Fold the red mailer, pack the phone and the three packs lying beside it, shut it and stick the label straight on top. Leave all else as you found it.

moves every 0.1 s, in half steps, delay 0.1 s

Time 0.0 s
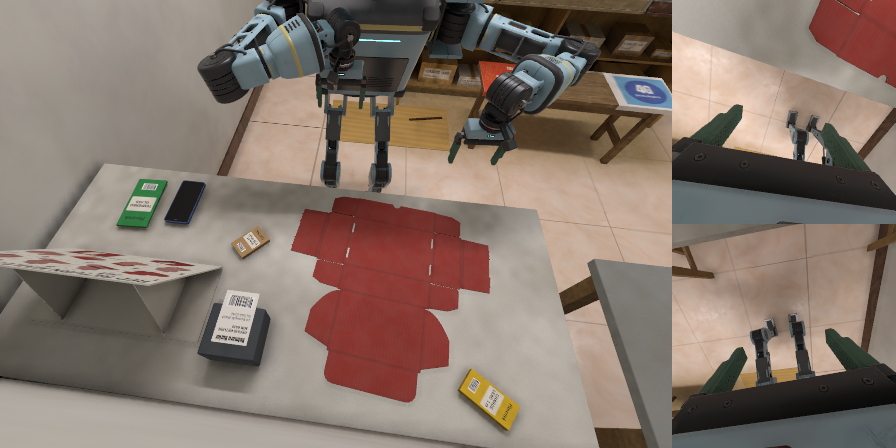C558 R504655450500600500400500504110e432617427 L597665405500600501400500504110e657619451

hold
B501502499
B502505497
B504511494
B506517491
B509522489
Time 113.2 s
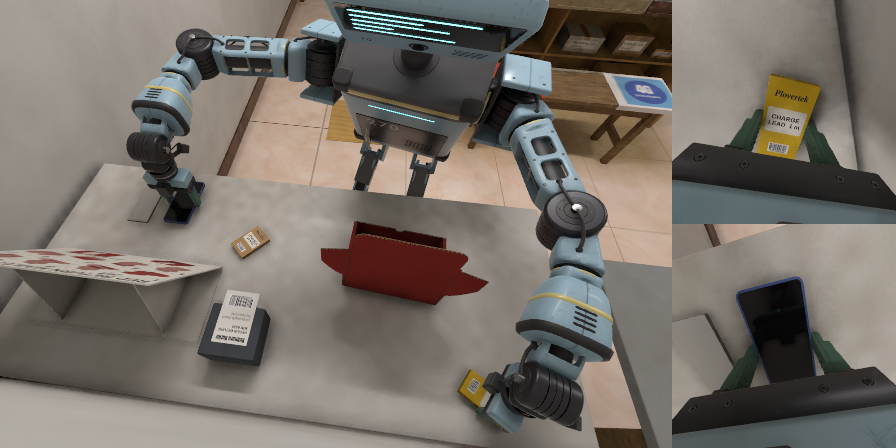C558 R390693387500600500599500488071e408622461 L582693259500600500435501424056e611626329

L500500500500500500493
L500500500500500500504
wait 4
R500478500 L500478500
R500456500 L500456500
R500444500 L500444500
R502448501 L502452501
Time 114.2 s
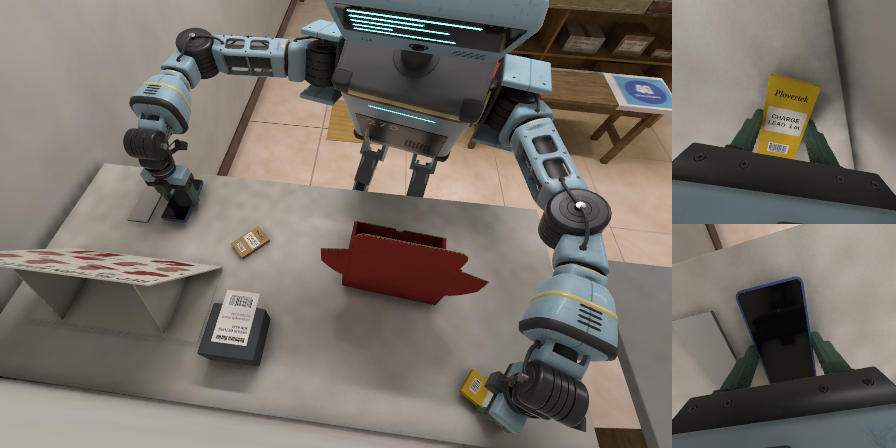C558 R390688387500600500599500488071e408622461 L582688258500600500435500424055e612623329

R502468501 L500470500
R500488500
L500500500
hold
hold
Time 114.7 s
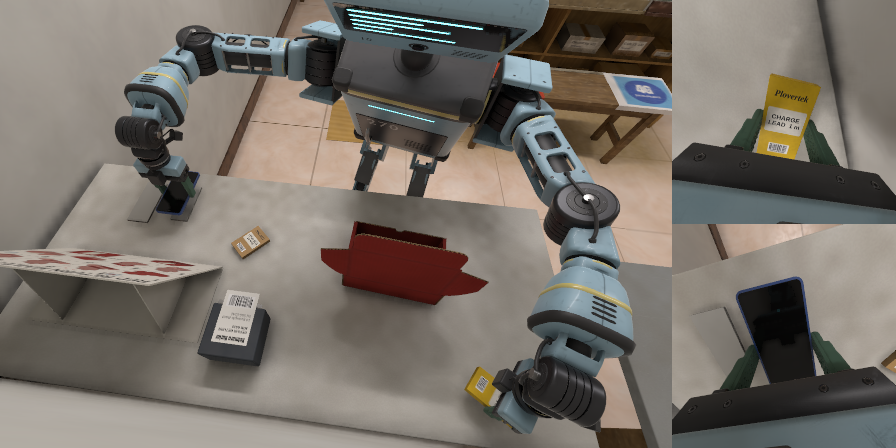C558 R390681387500600500599500488071e408621462 L582682258500600500435501424055e612620329

hold
L502500501
hold
L502498501
hold
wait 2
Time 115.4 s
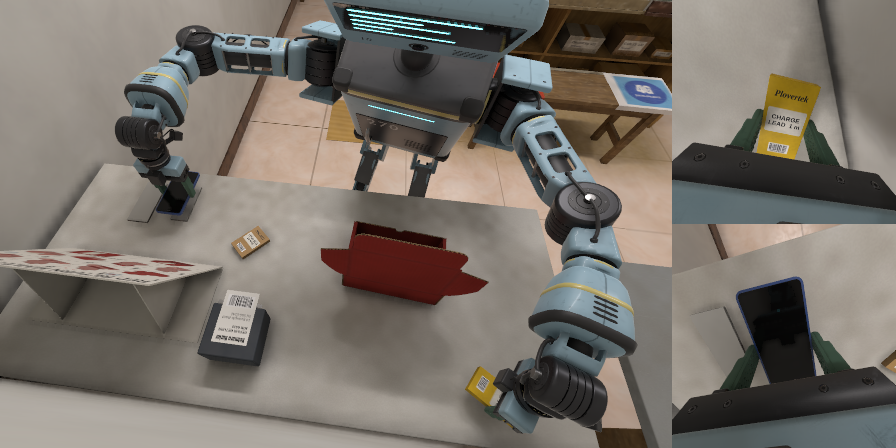C558 R390681387500600500599500488071e408621462 L582682259500600500435501424055e612620329

B496501504
B484503514
B468505528
B456507538
B452507542
B456507538
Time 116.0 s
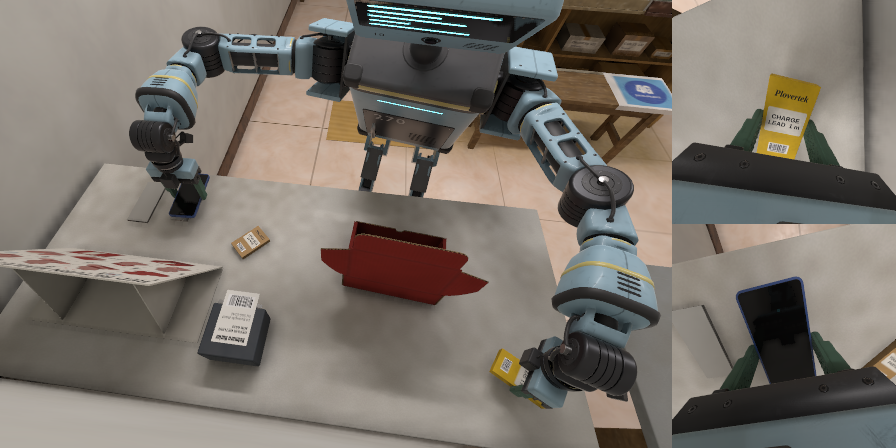C558 R401682385500600500600500495071e413621461 L602682271501600501441501419055e627620344

B468505528
R497502497501500498500 L495502496500502500500 B484503514
hold
hold
hold
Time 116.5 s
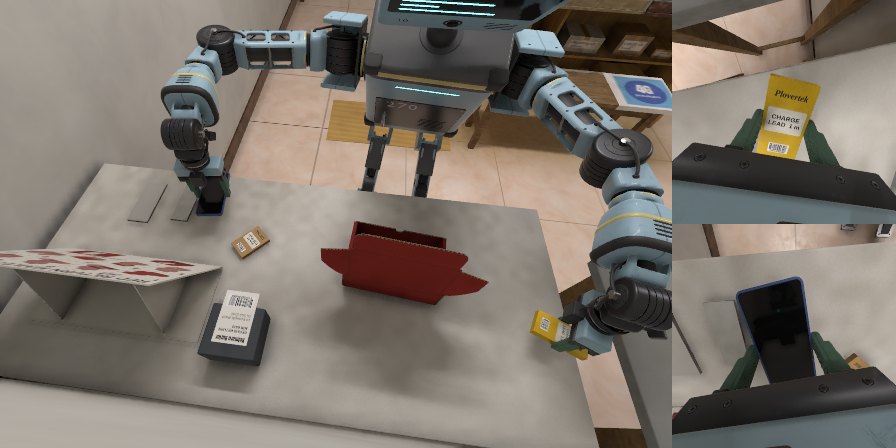C558 R414681385500600500600500504071e420621462 L625681289500600500447500415055e644620363

R501498503
hold
hold
hold
R551496485499480502500
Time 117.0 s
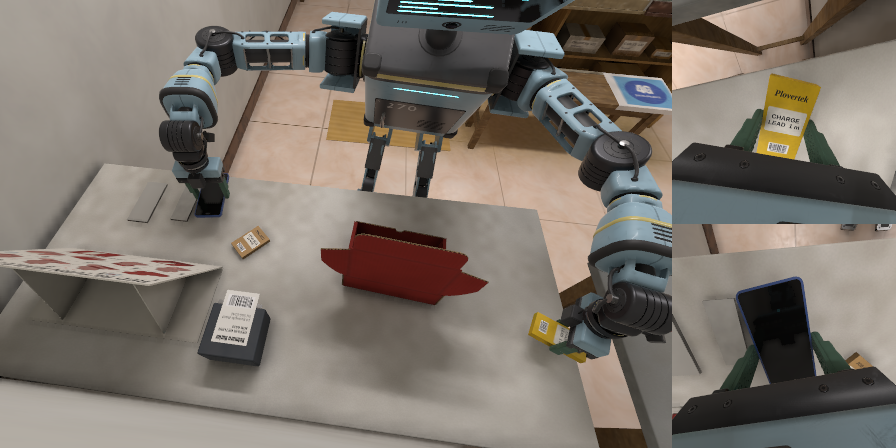C558 R414681385500600500600500503071e420621461 L624682288500600500447500415055e643620362

R600490471499458504500
R623486464497446503500
R620484465496442501500
R618482466492438498500e511480459
R620478465491434495500
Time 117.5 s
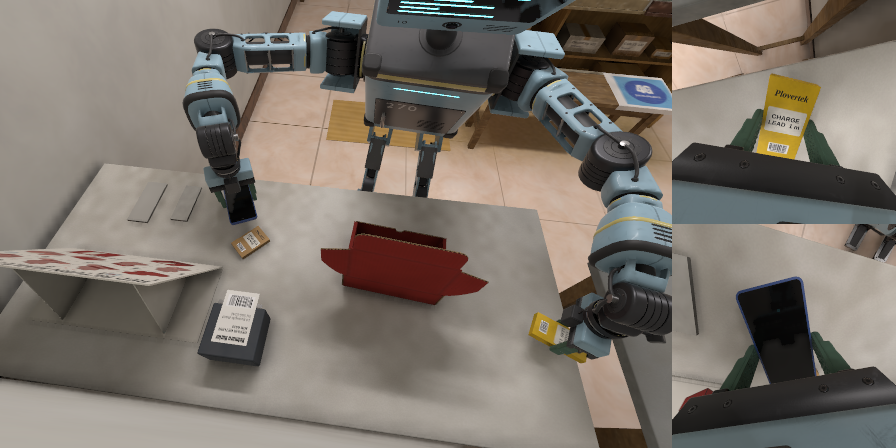C558 R437679378498600498592502539071e421619455 L625682288500600500447500415055e643620363

R618474464490432493500
R617472462490432491500
R616474457493440489500
R615478455495450490500e533482424
R614482450497462495500e544476415
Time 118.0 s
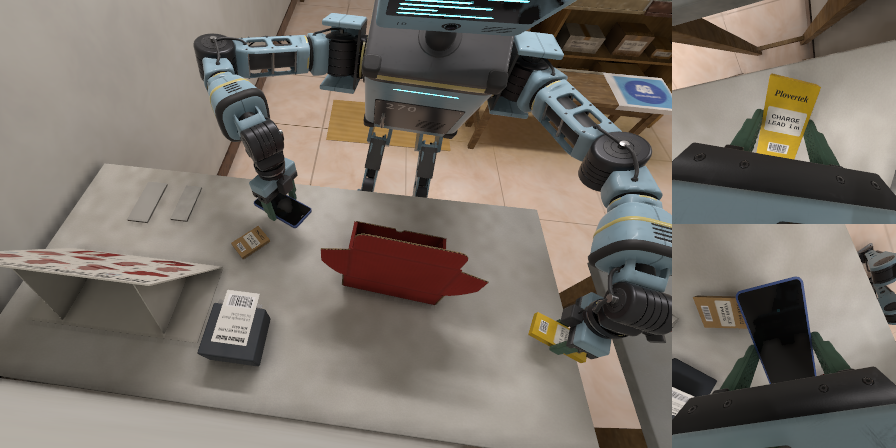C558 R469673368509599492553502585071e426615440 L624681288500600500447500415055e644620363

R614486450500472500500e558478405
R614490452503480503500e568480404
R612490452503486505500
R612492452502490507500
R614494452504490508500
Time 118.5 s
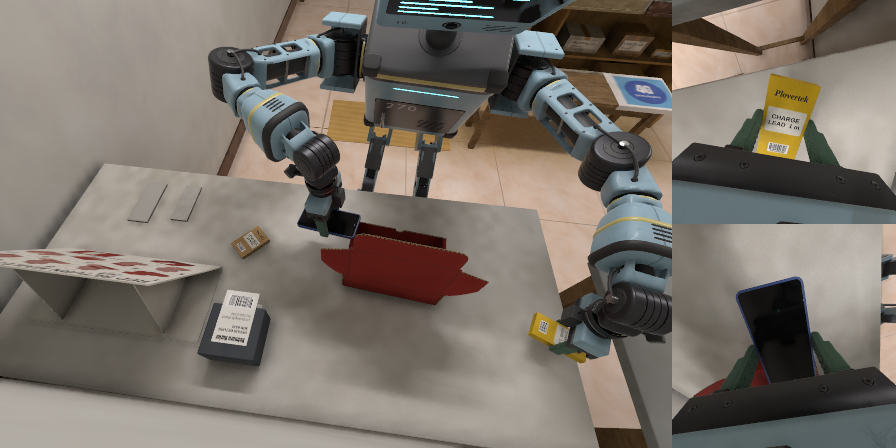C558 R500670355511599496530501595071e442609415 L625682288500600500447500415055e643620363

R612494452504492508500
R612496452503492509500e614490432
R611496454501494511500e622492440
R604496458501494509500e620498452
R567500473
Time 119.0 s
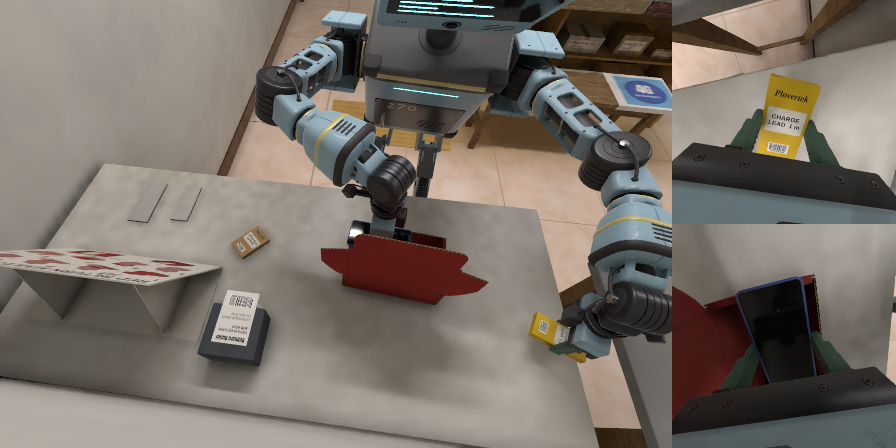C558 R527669343504600500523500597071e472607394 L624682288500600500447500415055e643620363

R522498490499500502500
hold
hold
hold
hold
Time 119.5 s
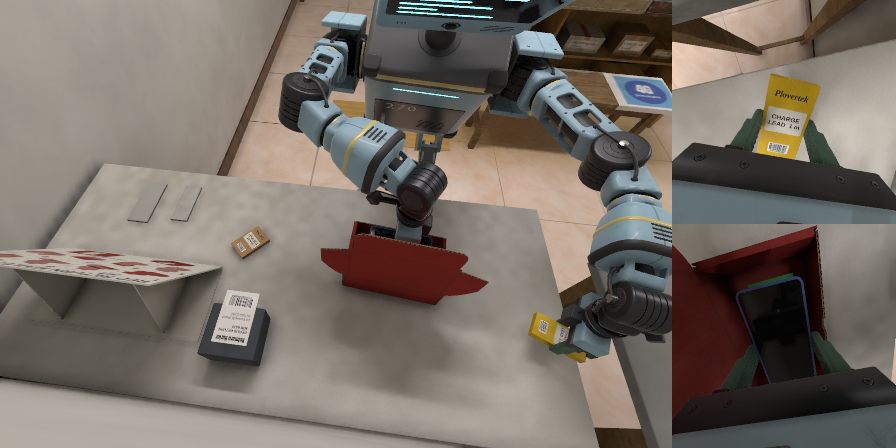C558 R539668339500600500521500598071e483607391 L624681288500600500447500415055e643620363

R497532491
R495564484
R496576486
R500566494
R501556498
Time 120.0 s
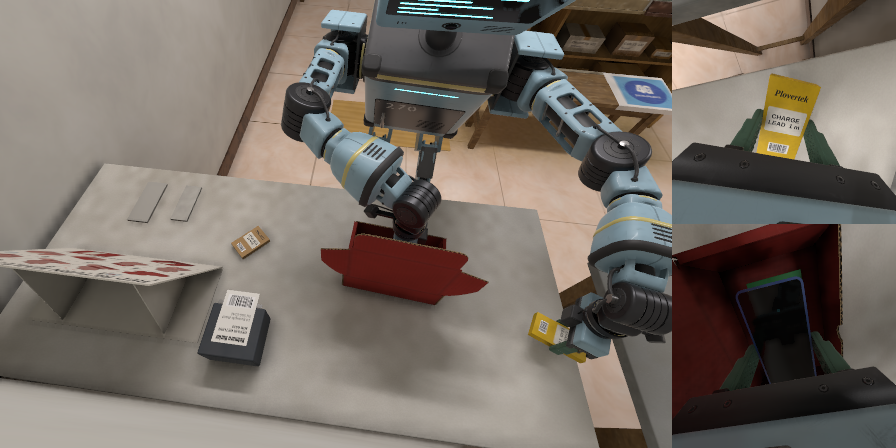C558 R538679336500600500521499598071e484614390 L624682288500600500447500415055e644620363

R500546500
R498534499
R499528502500500500511
R500514500
hold
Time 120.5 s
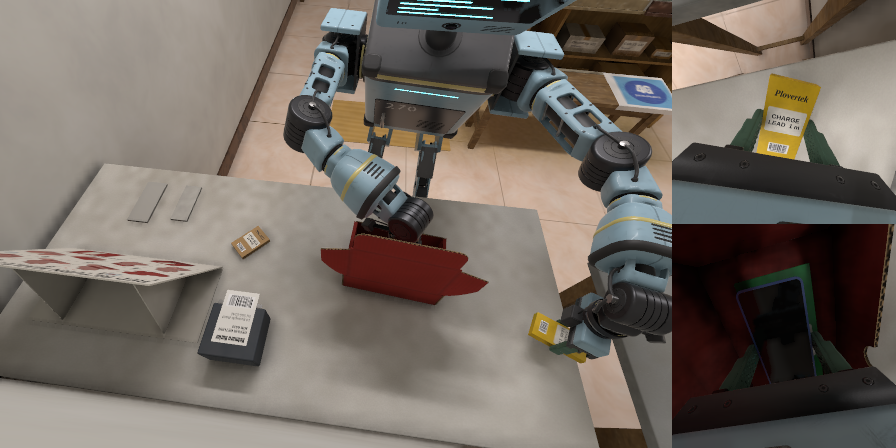C558 R538691336500600500521500598080e484620389 L625682288500600500447500415055e644620363

hold
hold
hold
R500468500 L489492520497494501500
R500434500 L476484541495490503500
R501416503 L473478552495488503500
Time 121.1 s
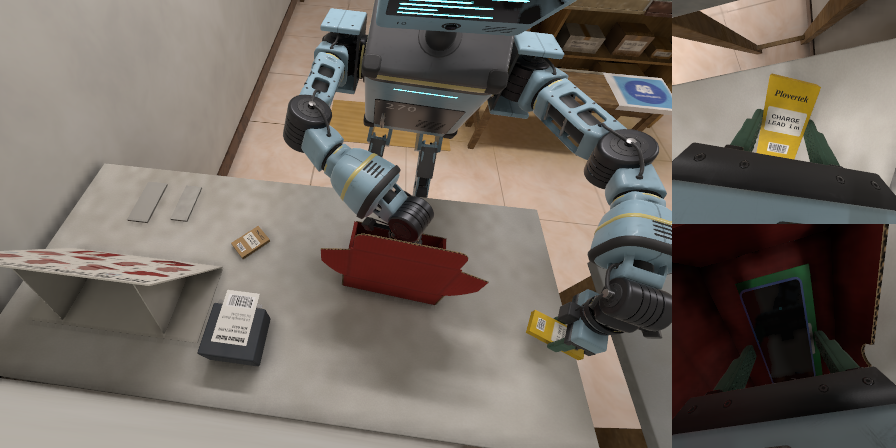C558 R538687336500600500521500598082e484619389 L623681291500600499450499414055e646619363

R501420503500500500493 L468478555497488503500
R498432499 L450474564496488499500
R491446503e493466508 L432470575496490494500
R448474523501496496500e442474524 L419468577498492493500
R402498544501492492500e390490541 L409470574498492493500
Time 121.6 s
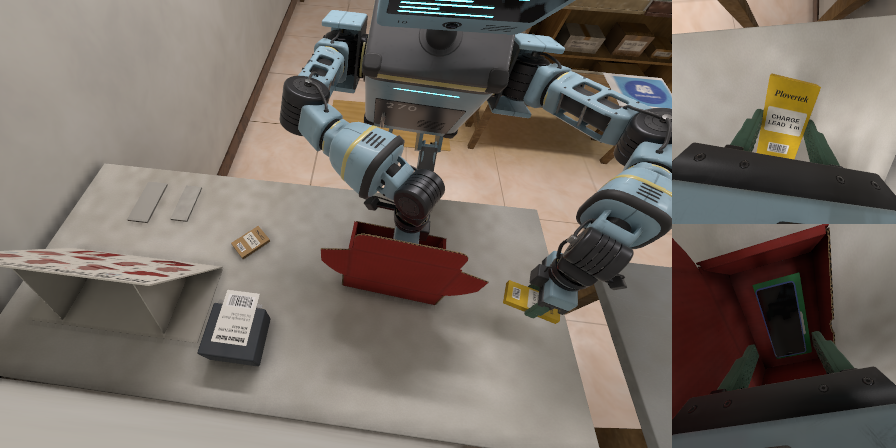C558 R537669337500600500521500598075e483609391 L609674308502600494458495409055e659610369

R375512548501486490500e372510553 L400476569500492494500
R375508542502480492500 L396476561502492494500
R378504534502472492500 L394482554503490497500
R375504529504464495500 L389488551503490499500e418482486
R371502522503456497500 L387492546504492501500e413484489
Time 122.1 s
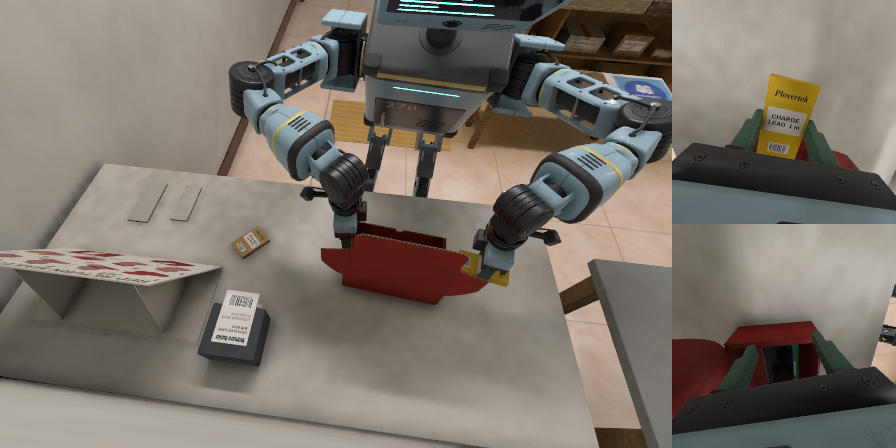C558 R504670348508600502502498600075e453610405 L582668325507600495466497406055e646603366

R371500516503452499500 L385494539503492503500
R373500510501450503500 L385496532504490506500
R372506507499448504500e464508539 L383502530504488506500
R372506507496452505500e465504545 L381504525504488508500
R371508509494456506500e467504544 L388506521503490509500
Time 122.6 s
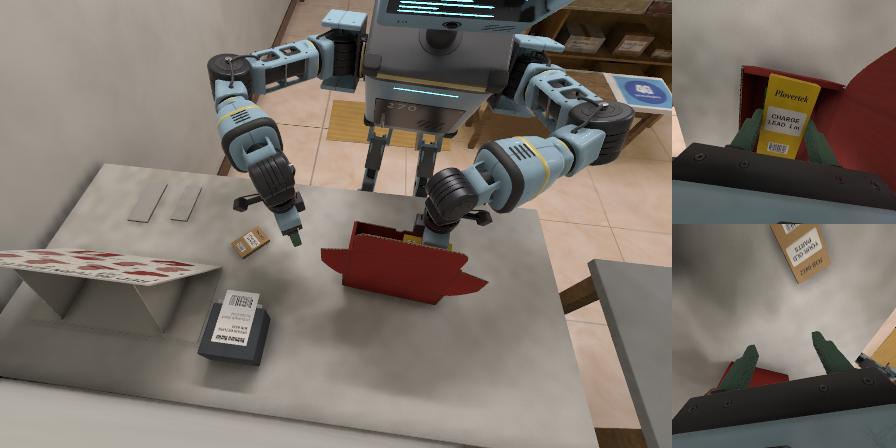C558 R470671351506600506458497591075e439614418 L551667334504600499475500403055e622602364

R372512512491462508500 L431504514502494507500
R383514513489470507500 L478502503
R426508508492482506500 L501500498
R477502501
hold
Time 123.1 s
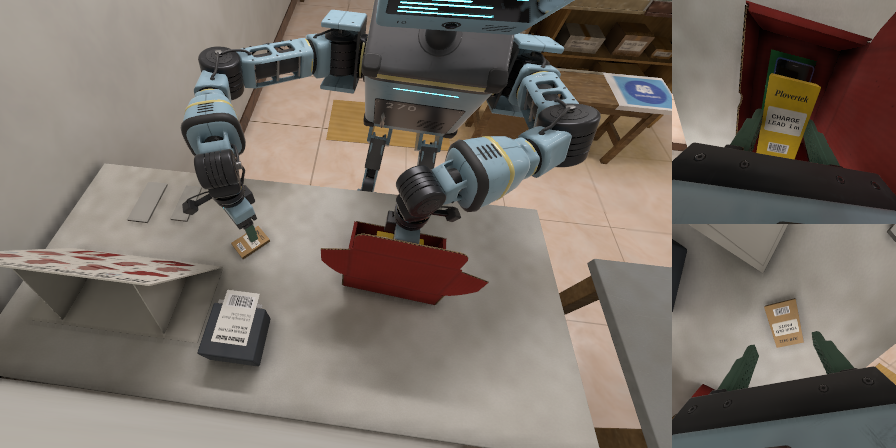C558 R443674354500600500435500576075e430617430 L538668337500600500479500402055e609605365

R502500501
hold
hold
hold
L498500499
hold
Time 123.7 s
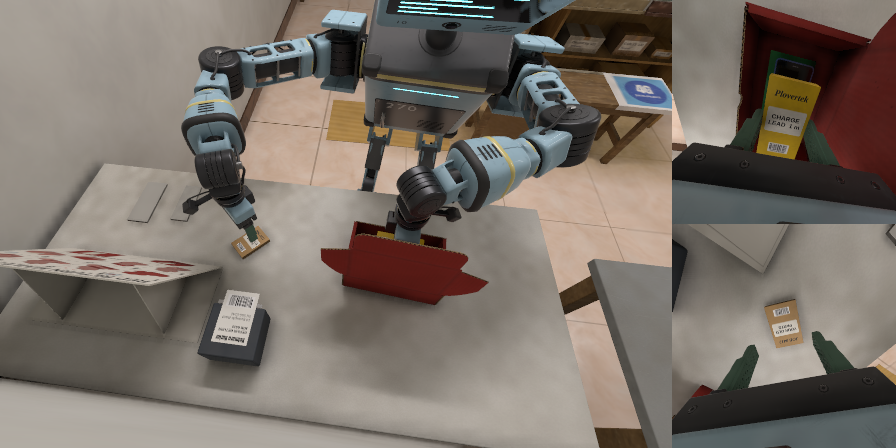C558 R443674354500600500436500576075e430617430 L538668336500600500479500402055e609605365

hold
hold
L499538496
L501576492
L500584494
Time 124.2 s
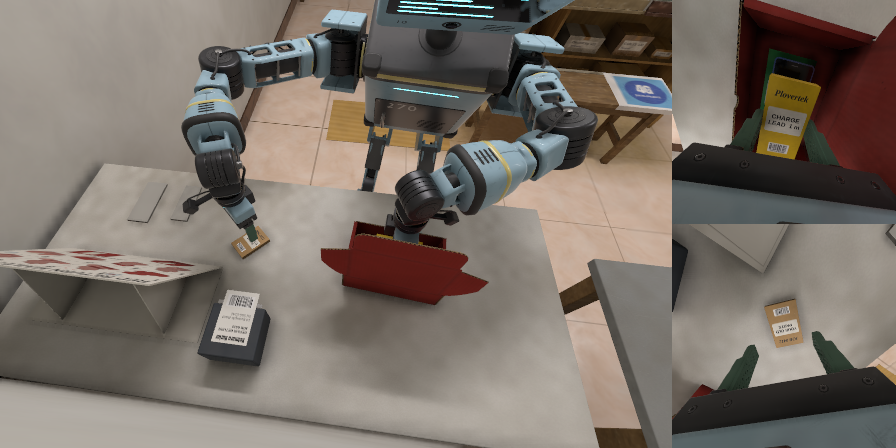C558 R443674354500600500436500576075e430616430 L538673336501600501479501402055e609606365

L499566496
L500550500
L500536500499500502512
L500518500
hold
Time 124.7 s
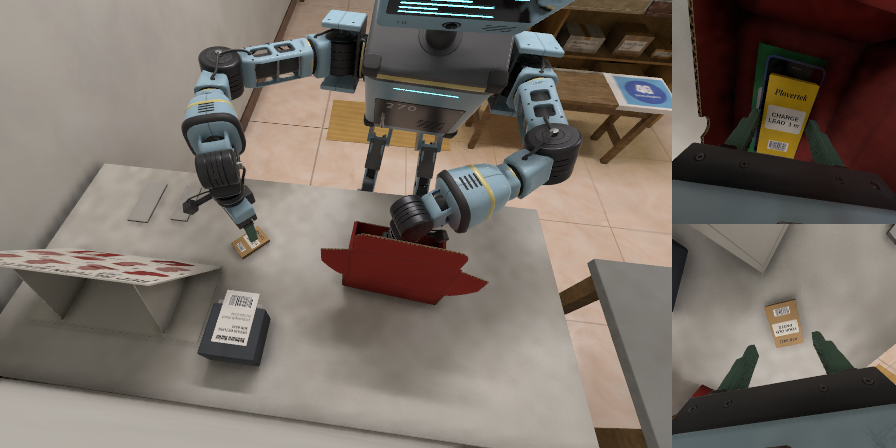C558 R443674354500600500436500576075e430617430 L538688335500600500479500402067e608616363

hold
hold
L500500500
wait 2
R500536500
R497572501
R497580503
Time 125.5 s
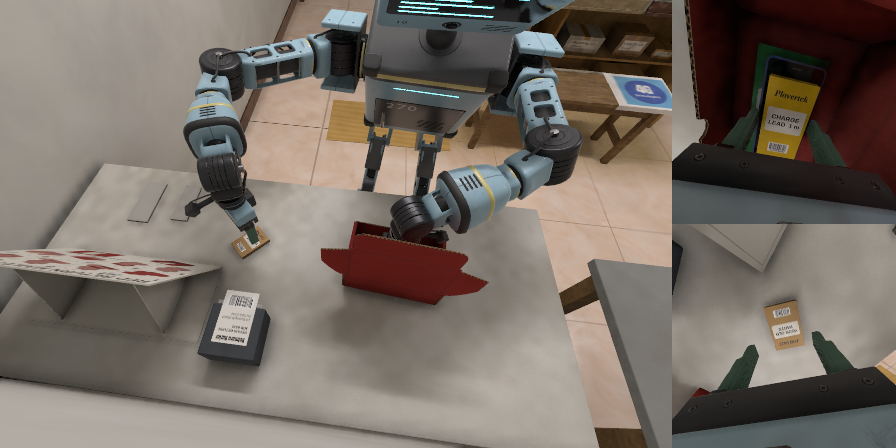C558 R443679354500600500436500576075e430618430 L538688335500600500479500402067e608616363

R497564501
R500550500
R500538500e502510492
R500522500e502502494
hold
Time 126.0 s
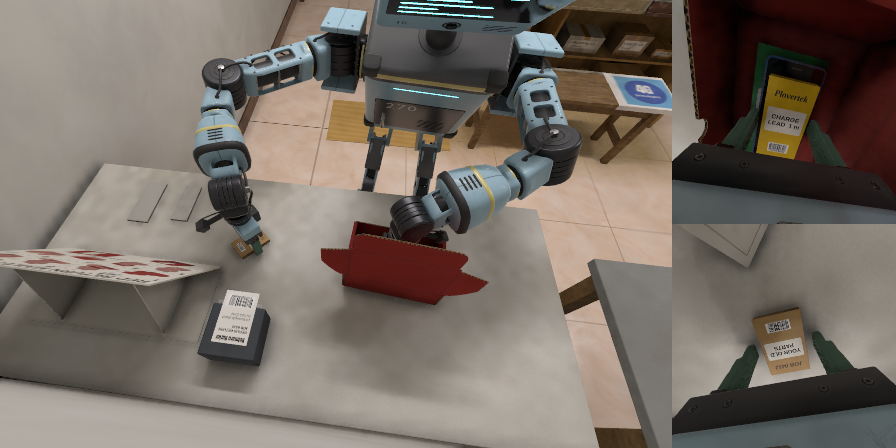C558 R442694354500600500435500576075e430624429 L538688335500600500479500402067e608616363

hold
R500498500500500500493
R500500500
R500500500500500500493
R500500500500500500493
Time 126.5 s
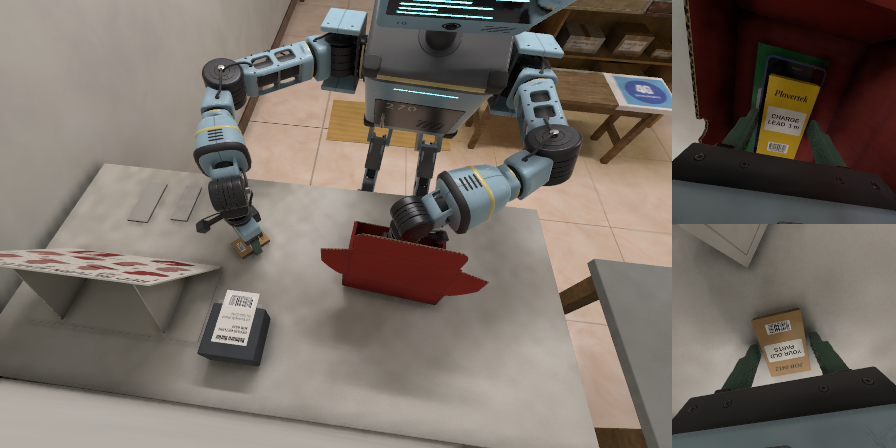C558 R442694354500600500435500576065e430624429 L538688335500600500479500402067e608616363

R500500500500500500493
R500500500500500500493
R500500500500500500493
hold
R500500500500500500493
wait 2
R500466500 L500456500
